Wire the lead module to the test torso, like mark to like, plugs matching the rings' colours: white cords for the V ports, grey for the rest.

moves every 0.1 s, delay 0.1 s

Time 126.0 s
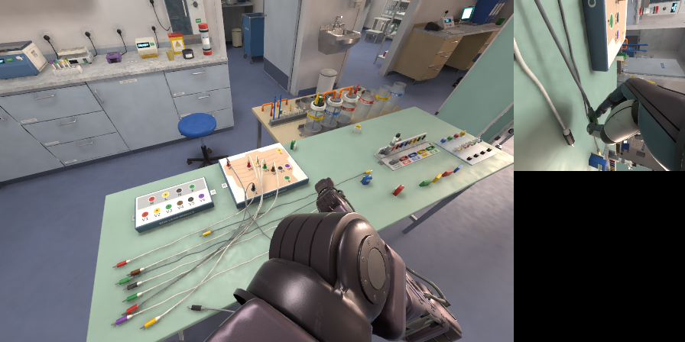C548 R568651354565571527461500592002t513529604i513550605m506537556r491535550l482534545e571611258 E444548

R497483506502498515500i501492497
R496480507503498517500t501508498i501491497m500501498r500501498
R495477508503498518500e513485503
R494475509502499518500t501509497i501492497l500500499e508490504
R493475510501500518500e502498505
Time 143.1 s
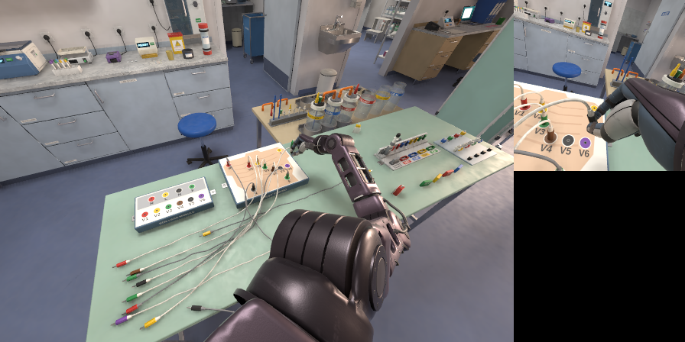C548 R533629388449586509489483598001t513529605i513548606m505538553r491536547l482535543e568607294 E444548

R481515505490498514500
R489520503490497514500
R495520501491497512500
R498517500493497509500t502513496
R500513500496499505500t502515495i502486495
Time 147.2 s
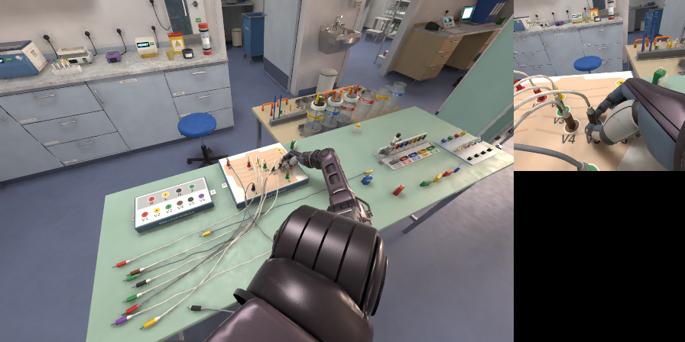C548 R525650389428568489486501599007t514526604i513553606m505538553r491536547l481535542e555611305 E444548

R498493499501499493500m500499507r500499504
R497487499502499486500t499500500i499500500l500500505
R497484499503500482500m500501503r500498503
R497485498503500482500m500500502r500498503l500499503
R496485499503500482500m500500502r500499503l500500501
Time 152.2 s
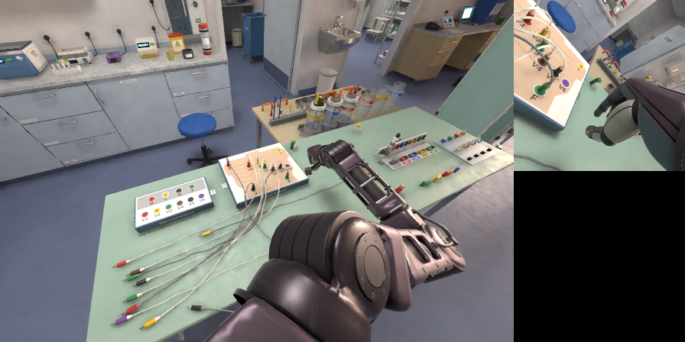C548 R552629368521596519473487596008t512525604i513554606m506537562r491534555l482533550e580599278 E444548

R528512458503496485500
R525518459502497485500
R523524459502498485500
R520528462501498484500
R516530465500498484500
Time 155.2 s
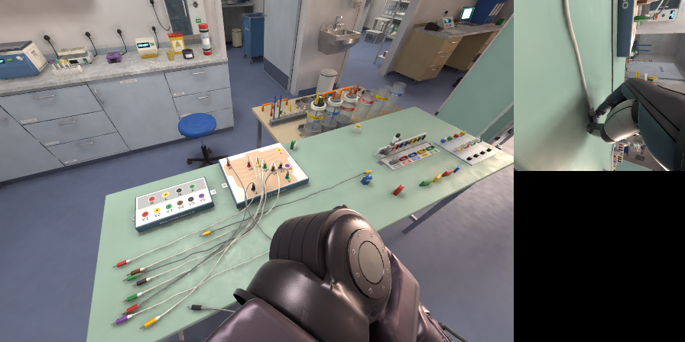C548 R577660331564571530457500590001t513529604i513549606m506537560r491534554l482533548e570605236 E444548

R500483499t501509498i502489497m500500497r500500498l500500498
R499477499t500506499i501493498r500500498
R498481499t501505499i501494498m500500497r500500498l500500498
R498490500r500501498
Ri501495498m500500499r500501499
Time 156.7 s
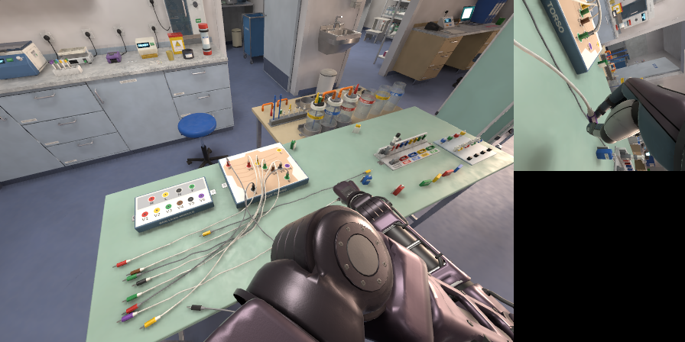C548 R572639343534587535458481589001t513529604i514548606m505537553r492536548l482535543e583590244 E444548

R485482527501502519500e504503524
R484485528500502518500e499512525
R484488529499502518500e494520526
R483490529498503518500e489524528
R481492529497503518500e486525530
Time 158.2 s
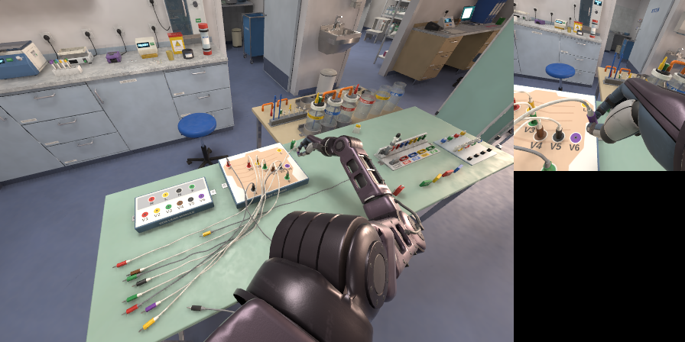C548 R539629388447584512496483599002t513529604i514548606m505538553r492536547l482535543e572603292 E444548

R485518512490498515500t502512496
R492521507491498513500t502515495i502487495
R497520503492498511500t502517494i503484494
R499516500495499507500t502519493i503482493
R499513499t502520491i503480491
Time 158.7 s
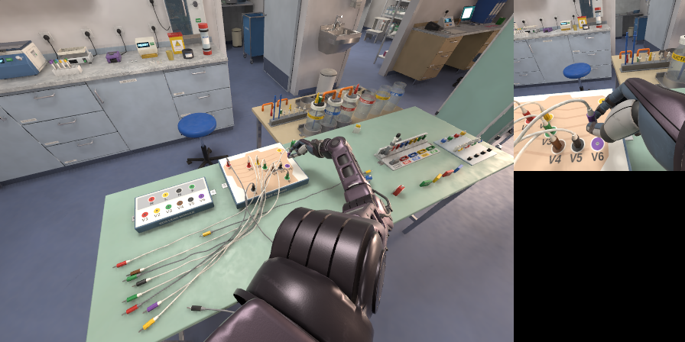C548 R533638393428569497495499600001t513530604i515548606m505538552r492537547l482535543e563605304 E444548

R499508498t502518493i500481492
Rt503511496i500488495l500500499
Rt503510497i500489496
hold
hold
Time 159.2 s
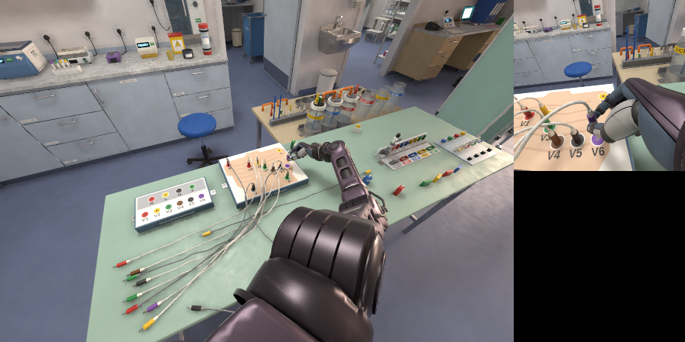C548 R533641392427568496495500600002t513529604i514549606m505538552r492537547l481535542e561606305 E444548

Ri501490496
hold
hold
hold
R500507499
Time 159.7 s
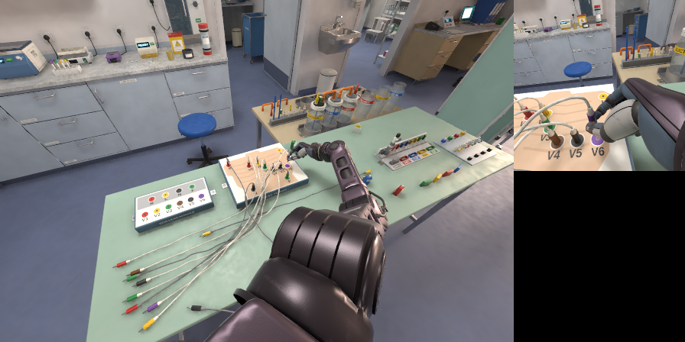C548 R533641392427568496495500600002t514529604i513549606m505538552r492537547l481535542e561606305 E444548

R500513499
R499513499
R499509499
R499506499
R499505499
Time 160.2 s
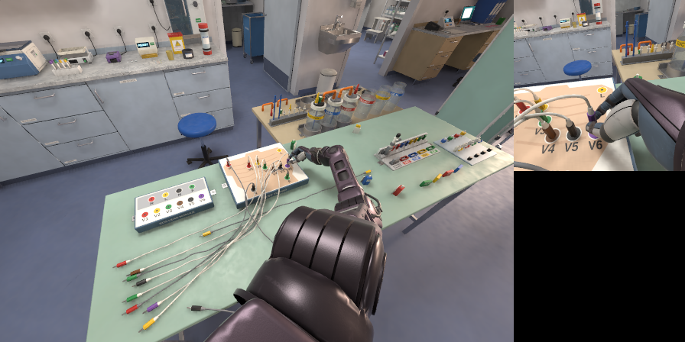C548 R533647392427568496495500600002t514529604i513549606m505538552r492537547l481535542e559608305 E444548

R499504499
R499502499
R499501499
Rt500511496
hold
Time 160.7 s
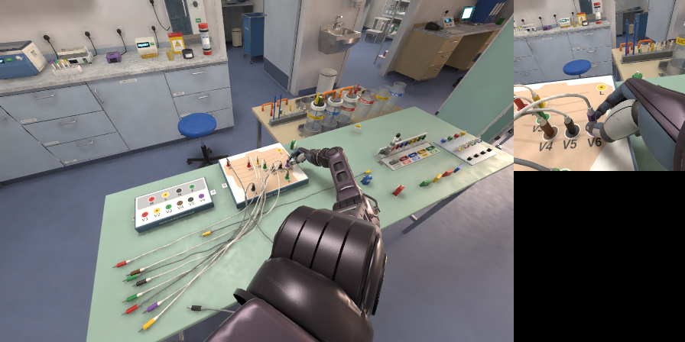C548 R533648392427568496495500600002t515529604i513549605m505538552r492537547l481535542e558608306 E444548

hold
R499503499
R499506499
R499507499t499511496i502488496
R499506499t500513495i503486495
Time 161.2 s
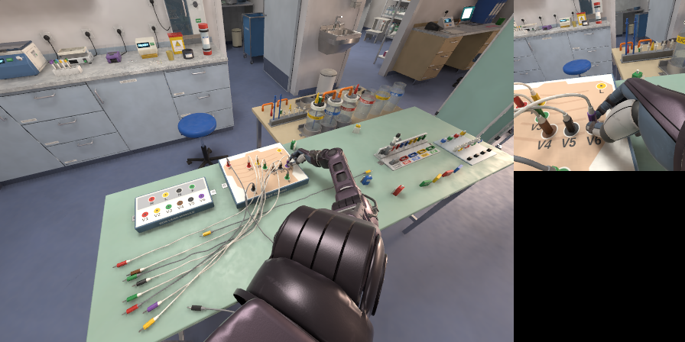C548 R534650393427568496495500600001t515530604i513549606m505538552r492537547l481535542e558608306 E444548

Rt499516494i503484494
Rt500518493i503482493
Rt499519492i502479491
Rt500521491i503478490
Rt500523489i504476488
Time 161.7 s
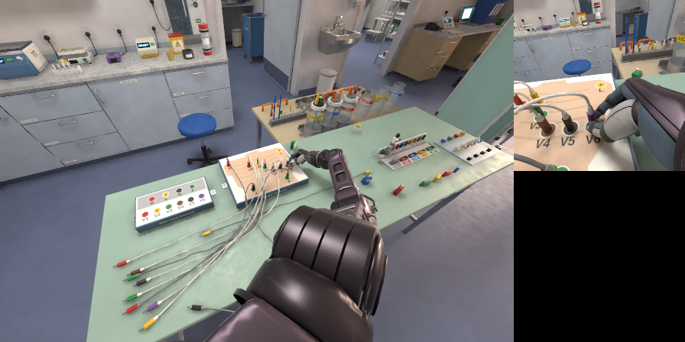C548 R534650393427568496495500600001t515530604i514548606m505538552r492537547l481535542e557608307 E444548

R498502499t501525488i504475487
R498501499t500519492i503480491
Rt500506498i501493498
Rt500499500i500501500
Rt500497500i500503500
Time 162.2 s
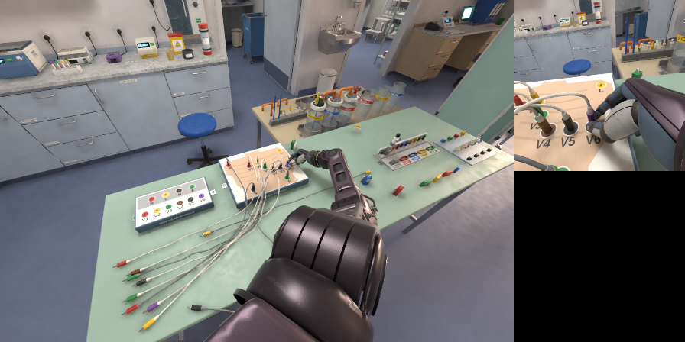C548 R534650393427568496495500600002t515529604i514549606m505538552r492537547l481535542e557608307 E444548

Rt500496500i500504500
hold
Ri500503500
R499498499t499500500m500499504r500499501l500499501
R499497499500500499500i499501499m500498506r500498503l500499503
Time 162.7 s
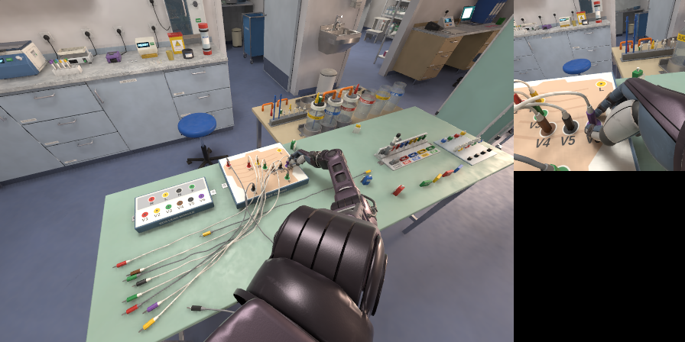C548 R533651392427568496495500600008t515525604i514553606m505538552r492537547l481535542e557608306 E444548

R498493499500500492500t498500501m500500506r500498506l501498506
R497487499500500485500i499500500m500500502r500499504l501499504
R497484499501499483500m500500502
R496484499501499482500m500500502r500500502l500500501
R496485499501500482500l500500501
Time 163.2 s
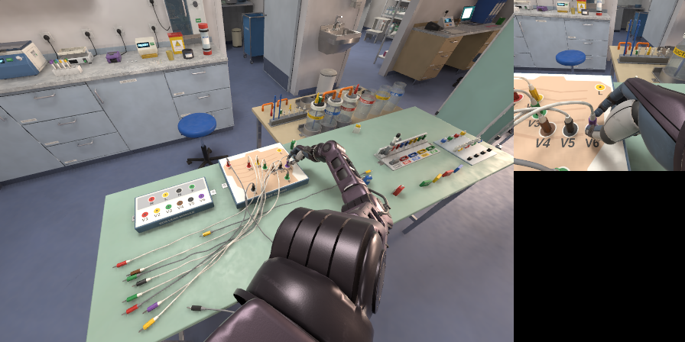C548 R533646392443582496494501600008t513525605i513554606m506537558r492535552l482534547e563605304 E444548

R496485499501500482500t500507500i501494500m500500503r500499503l500499503
R496488499501500482500
R495491499501500482500i501494500
R495495499501500482500t500507500i500494500r500500501
R497498499501500483500i500494500
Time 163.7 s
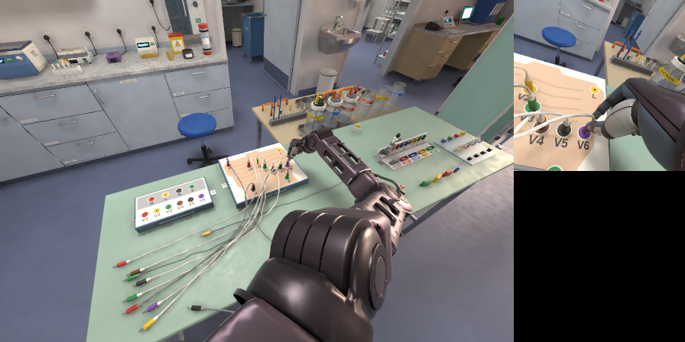C548 R533640392474597498495501600000t513532605i514548606m506537562r492534555l482533550e569597306 E444548

R498499500501500490500t500507500i501493499
R499501500t500508499i501492498
R499504499t500509497
R499507499t501520493i503480492m500500498r500500498l501501498
R499511499t503529487i506471485m500500497e499501501
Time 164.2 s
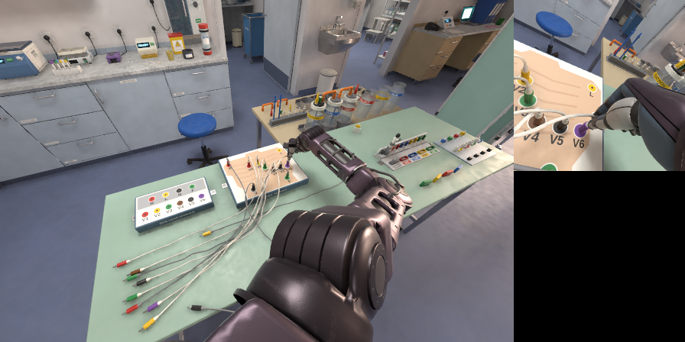C548 R533640393486599500495500600000t513535606i513546606m506537562r492534555l482533550e569595308 E444548

R499514499t503533485i506468483r500500497
R500515499m500500497l500500498
R500515499499500499500m500500497r500500498l500500498
R501515499r500500498
Rt503531485m500500497r500500498l500500498
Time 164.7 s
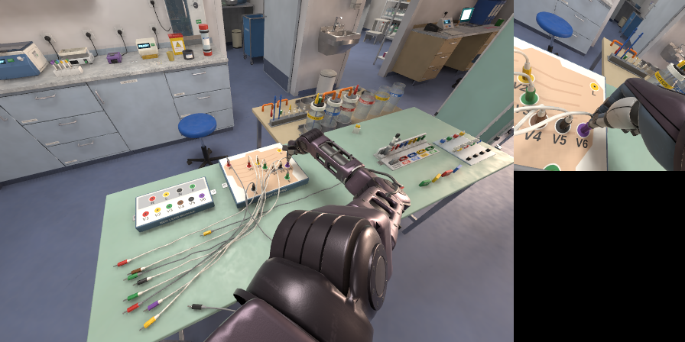C548 R532642394486599501494499600000t513536605i514546606m506537558r492534552l482533547e569595310 E444548

Rt503528487i506471485r500500498
Rt502527488i505472486r500500498l500500498
Rt503528487i506471485m500500498
Rt503529486i506470484m500500498r500501498l500501498
Rt503530486i506469484
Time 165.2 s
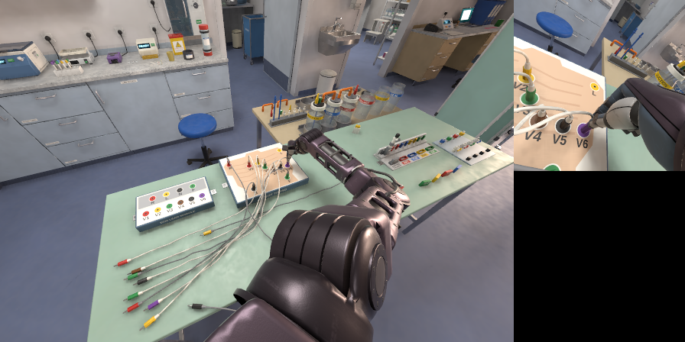C548 R532642394486599501494499600000t513536605i513547606m505537554r492534549l482534544e569595310 E444548

Rt504531485i507468483
R502509499t503531485m500500499r499501499l500501499
R502503499
R501502500t502524489i505474487m500500501r499500501l500500501
R501503499t501507496i502490495m500499504r500499503l501498502
Rt500492499i500504499m500499507r500499507l501498506
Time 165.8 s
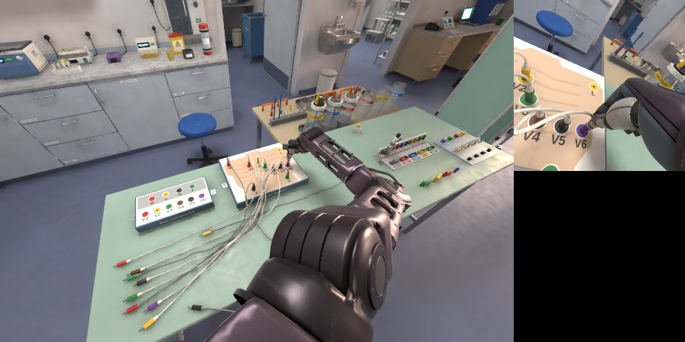C548 R533642393486599499494500600000t513536605i513547606m505537554r491535548l482535544e569595309 E444548

Rt500489499i499507499m500500505l500499503
Rt499488499i499507499m500501504
Rt499490500m500500502l500500501
Rt500497500i500502500m500500502r500500501l501499502
Rr500500501
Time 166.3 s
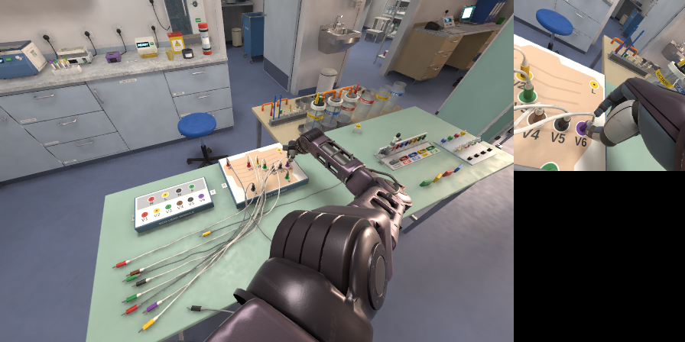C548 R533643392486599499495500600010t512523604i513554605m506537561r491534554l482533548e569595308 E444548

R501494499t500502500m500500501
R504486500t500498500i500502500l500500501
R505476500501498499500t500498500
R506469500501497497500
R519472501502495496500
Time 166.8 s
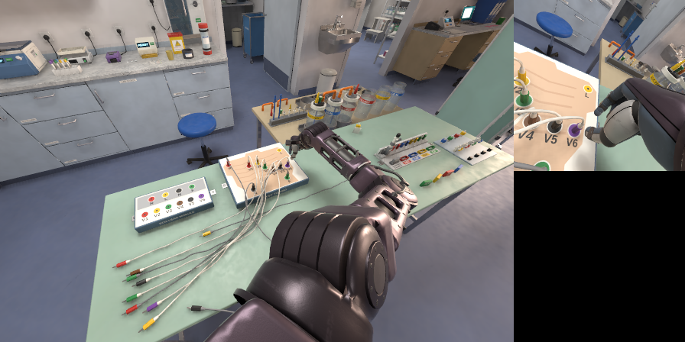C548 R535635392487599500493499600011t513523604i513556605m506537562r491534555l482532550e570593308 E444548

R537480503503493495500
R549490502503493494500
R553497500502493493500
R553500495502493493500
R551500491502493493500e507501488
